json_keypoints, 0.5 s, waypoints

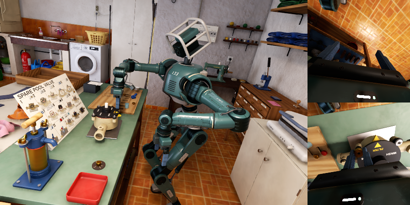R 456 38 955, 0 0 -100, 24 97 0, 23. L 281 403 853, 0 0 -100, 0 100 0, 110. Base. Camera 579 1093 1437, -29 -88 -38, -96 27 12
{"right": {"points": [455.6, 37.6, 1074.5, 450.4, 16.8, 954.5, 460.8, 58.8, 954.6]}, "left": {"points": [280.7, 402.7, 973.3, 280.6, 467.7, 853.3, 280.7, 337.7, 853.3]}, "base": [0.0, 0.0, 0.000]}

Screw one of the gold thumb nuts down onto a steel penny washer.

{"right": {"points": [455.2, 37.9, 1074.7, 438.6, 35.0, 954.7, 472.4, 40.7, 954.7]}, "left": {"points": [280.5, 402.6, 973.5, 280.4, 467.6, 853.5, 280.5, 337.6, 853.6]}}
